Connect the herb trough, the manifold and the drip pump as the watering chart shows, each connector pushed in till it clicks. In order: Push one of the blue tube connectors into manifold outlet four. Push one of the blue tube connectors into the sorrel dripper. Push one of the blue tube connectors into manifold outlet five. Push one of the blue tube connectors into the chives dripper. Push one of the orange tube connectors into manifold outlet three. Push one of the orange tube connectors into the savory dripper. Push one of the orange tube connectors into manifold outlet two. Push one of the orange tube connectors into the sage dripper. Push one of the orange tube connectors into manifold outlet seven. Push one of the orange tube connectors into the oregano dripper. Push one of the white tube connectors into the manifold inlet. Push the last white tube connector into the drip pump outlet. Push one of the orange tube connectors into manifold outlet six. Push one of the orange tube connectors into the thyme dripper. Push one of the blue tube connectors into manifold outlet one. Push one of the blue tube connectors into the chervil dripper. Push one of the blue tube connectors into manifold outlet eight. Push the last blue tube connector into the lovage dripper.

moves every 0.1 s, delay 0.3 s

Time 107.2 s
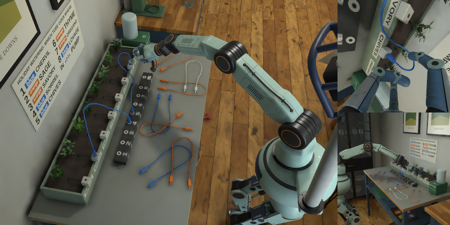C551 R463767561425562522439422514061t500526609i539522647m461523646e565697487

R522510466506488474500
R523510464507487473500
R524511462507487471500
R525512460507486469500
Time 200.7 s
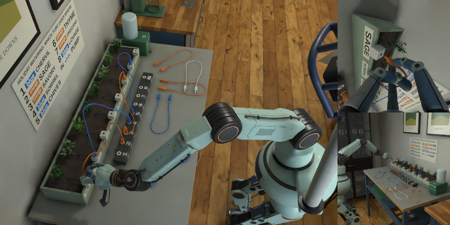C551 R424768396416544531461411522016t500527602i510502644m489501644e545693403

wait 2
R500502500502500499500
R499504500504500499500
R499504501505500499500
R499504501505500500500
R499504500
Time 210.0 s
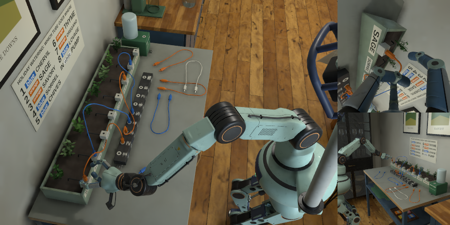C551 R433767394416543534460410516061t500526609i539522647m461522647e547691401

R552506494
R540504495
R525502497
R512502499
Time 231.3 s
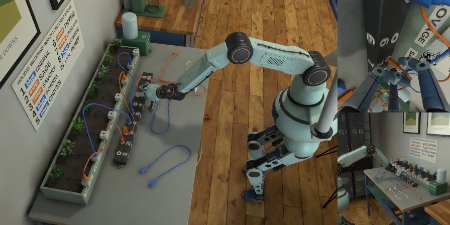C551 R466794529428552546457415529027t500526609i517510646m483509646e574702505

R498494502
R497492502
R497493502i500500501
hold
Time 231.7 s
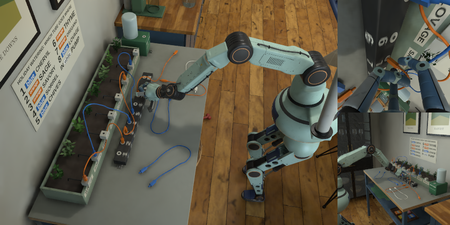C551 R466793529428552546457415529026t500526609i517510646m484509647e574702506

R500498500
R500499500
hold
Rt500501496i493496500m507496500
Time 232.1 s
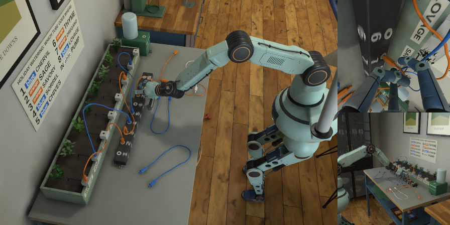C551 R465791529428552546457415529027t500526610i517510647m484509647e575701506

Ri486492493m514492493
Rm514492492
Ri487492492m513492492
Ri487493491m514494491
Ri486495491m514496491
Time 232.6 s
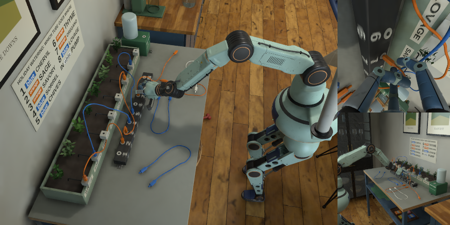C551 R465790529428552546457415529019t500527607i511507646m489506646e575701506

hold
Rt500500497m514497492
hold
hold
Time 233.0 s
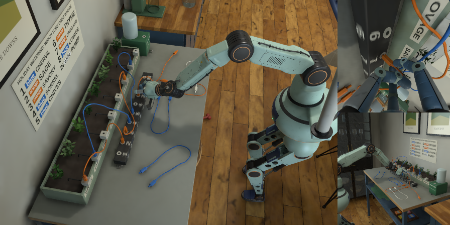C551 R465790530428552546457414529013t500527606i508502643m492502643e575700506

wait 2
R499503500
R499505500
R499508500
R500511500
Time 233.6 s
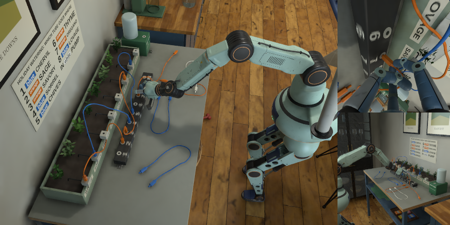C551 R465790530428552546457414529013t500527603i508502643m491502643e575700506

R500514500
R500516500
R500518500
R500517500t500500499
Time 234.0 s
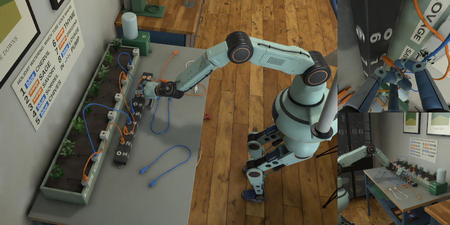C551 R464791530427551546458414529015t500527603i509505643m492505643e574702506

R500515500
R500512500t500500501
R500504500
R500496500
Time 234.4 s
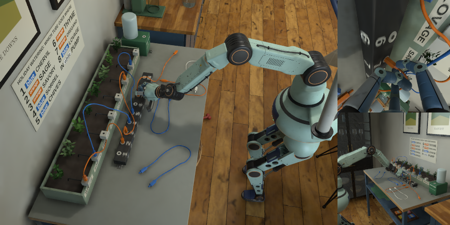C551 R464794530427551546458414529019t500527602i508510643m492510644e574704506

R500495500t500500502
hold
hold
hold
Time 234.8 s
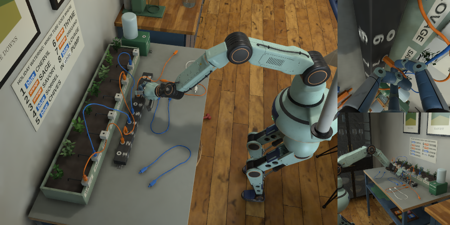C551 R464792530428552546457414529014t500527603i508504643m492505643e574703506

Rt500499500i504503500m497502499
Ri506504499m494504499
Ri506504499m494504499
Rt500499501i507504499m494504499
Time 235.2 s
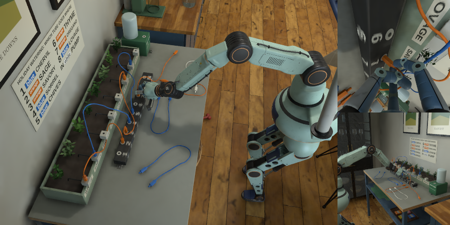C551 R464792530428552546457414529014t500527605i508503643m491503643e574702506

Ri505503503m495503502
Rt500500501i501502503m498502503
Rt500500502i498500502m502500502
Ri498500502m503499502
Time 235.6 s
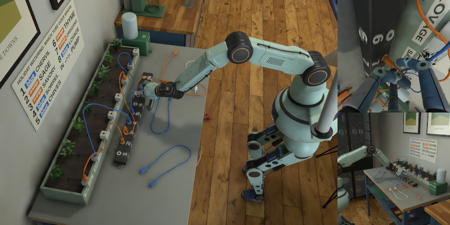C551 R464792530428552546457415529023t500526605i515507641m485508642e574702506

Rt500500503i499500502m502500502
hold
hold
hold
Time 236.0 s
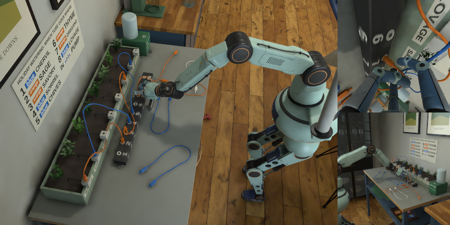C551 R464792530428552546457415529024t500526607i515508645m485508645e574702506

R507492495
R516485493501499499500
R523482505503493491500
R526486521506488483500
R521491528506487481500
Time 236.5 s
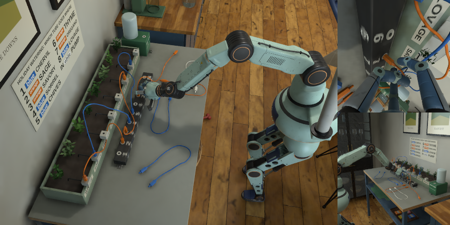C551 R467790528428552546457415529024t500526609i515509646m485509646e575700506

R515497527506489483500
R511499524505490485500
R509500521504491487500
R507499520503492489500
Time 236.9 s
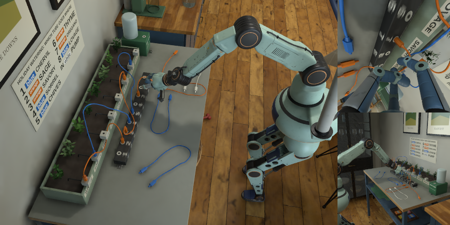C551 R477785537434564539435425513024t500526609i515509646m485509646e581687511

R507499518503493490500
R507500516504493490500
R506500516504493490500
R507500517503493490500
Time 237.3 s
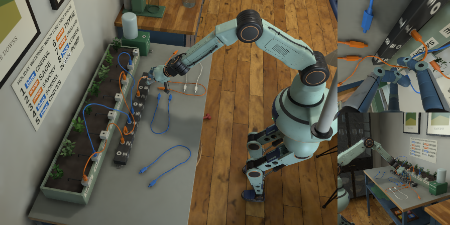C551 R480785546441573535422437500024t500526609i515509646m485509646e583684517

R507500517503493490500
R508500519504492489500
R509501521505491487500
R510500525505489485500
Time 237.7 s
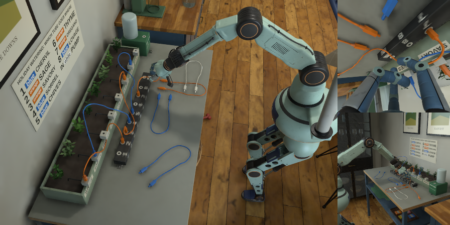C551 R484785553449579533414450488024t500526609i515509646m485509646e584684521

R511500529506487483500
R513500534507485480500
R516501539508483476500
R518501544509481474500
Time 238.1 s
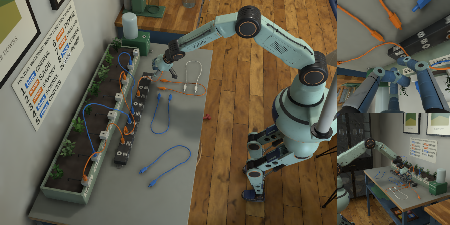C551 R488785563461586533409469472024t500526609i515509646m485509646e584685526

R519501547510480472500
R519501548511480472500
R519501549511479471500
R519501547511479472500
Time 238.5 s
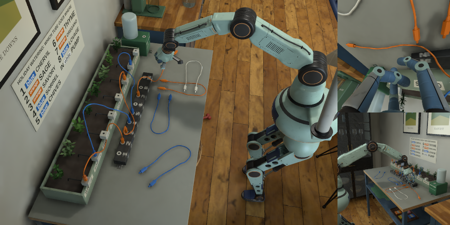C551 R496786581484592536415506447024t500526609i515509646m485509646e582692533

R520504548511479472500
R518514546511481474500
R516523541510484477500
R510525526507490486500
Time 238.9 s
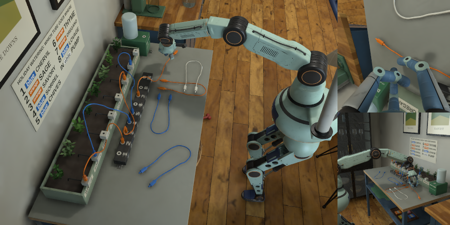C551 R505786602509587549447546429024t500526609i515509646m485509646e578707540

R504522511
R501513502
hold
hold
